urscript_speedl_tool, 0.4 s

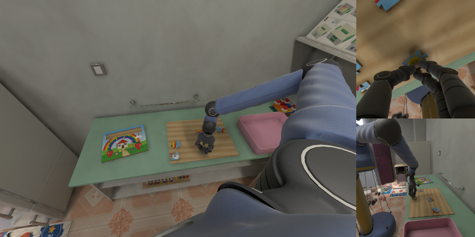R 174 843 526, -1 100 1, 91 1 -42, 0, tips 0 -11 176, 15 14 178, -15 5 175. Base. Head -31 45. Camera 902, 0 71 70, 100 0 0

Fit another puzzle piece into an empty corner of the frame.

speedl(in_tool([-0.007, -0.224, -0.041, 0.01, 0.00, 0.54]), a=5)
rq_move(255)
set_thumb([0.000, 0.000, 0.000])
set_index([0.000, 0.000, 0.000])
set_middle([0.000, 0.000, 0.000])
set_base([0.000, 0.000, 0.003])
set_head([0.00, 0.00])
